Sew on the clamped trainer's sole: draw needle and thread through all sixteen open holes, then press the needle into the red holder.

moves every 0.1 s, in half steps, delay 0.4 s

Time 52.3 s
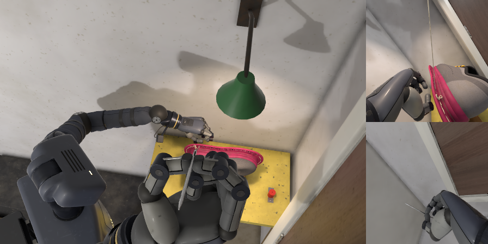C556 R504566286497409541599491488000t517539606i519551608m507544567r490542560l479541554e506687275 L527820437553583485418555514005t517467607i518438608m507457574r490460566l479461560e405810451

R499486492
Rt502509495i502491494r500500499l500500499
hold
Rt502510494i502490493m500500498r500501498l500501498
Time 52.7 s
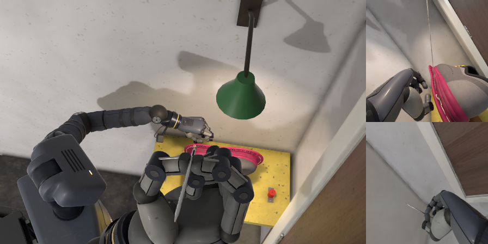C556 R503560282495406534599491487000t517539606i519551608m507544567r490542560l479541554e501684278 L527820437553583485418555514005t517467607i518438608m507457574r490460566l479461560e405810451

hold
Rt502511493i502489492
Rt502512493m500501498r500501499l500500499
hold
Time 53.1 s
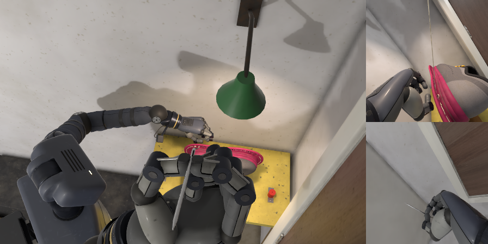C556 R503559281495406533599490487000t517539606i519551608m507544567r490542559l478541553e501683279 L527820437553583485418555514005t517467607i518438608m507457574r490460566l479461560e405810451

hold
hold
hold
hold
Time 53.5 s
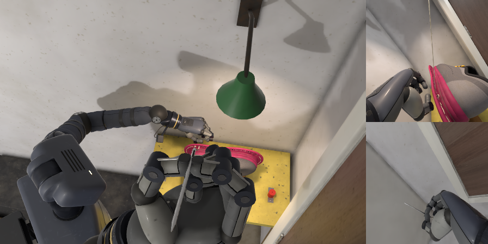C556 R503559282495406533599490487000t517539606i520551608m507545563r490543557l478541552e501683279 L527820437553583485418555514005t517467607i518438608m507457574r490460566l479461560e405810451

hold
R500516507494500501500
R502534517488500503500
R505554526479500504500
R508572536474500505500
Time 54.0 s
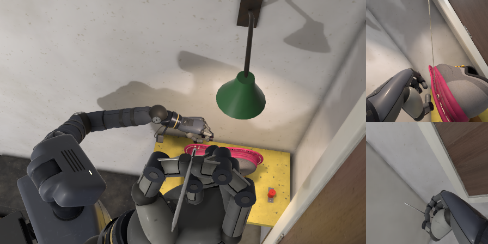C556 R503559281495406533599491487000t517539606i520551608m507545563r490543557l478541552e501683279 L527820437553583485418555514005t517467607i518438608m507457574r490460566l479461560e405810451

R506582545469500504500 L500500500
R504586548466500505500e544540475
R504588548464500505500e536540472
R504588548464500505500e531536478
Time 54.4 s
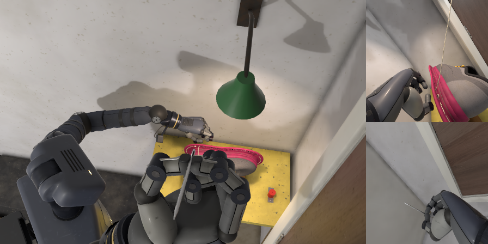C556 R504568286498410543599492488000t517539606i520551608m507545563r490543557l478541552e509689276 L527820437553583485418555514005t517467607i518438608m507457574r490460566l479461560e405810451

R504586548465498506500e528534483
R505586549466500505500e526532485
R505586549468500506500e525532486
R504586551468500506500e523530490
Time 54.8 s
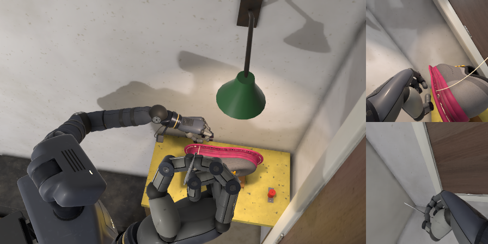C556 R505590299501425567599493490000t517539606i520551608m507545563r490543557l478541552e518698272 L527820437553583485418555514005t517467607i518438608m507457574r490460566l479461560e405810451

R504586551469500504500e522530491
R505586549471500506500e520532493
R507588550471500506500e519530494
R506588552472500504500e518530496
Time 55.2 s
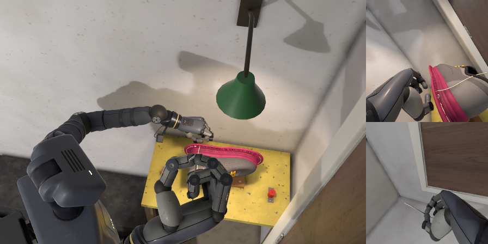C556 R506608309504441581600495492000t517539606i520551608m507545563r490543557l478541552e524705269 L527820437553583485418555514005t517467607i518438608m507457574r490460566l479461560e405810451

R506586552472498504500e517528498
R506586552474498505500e516526499
R506586552474500505500
R506588552474500505500
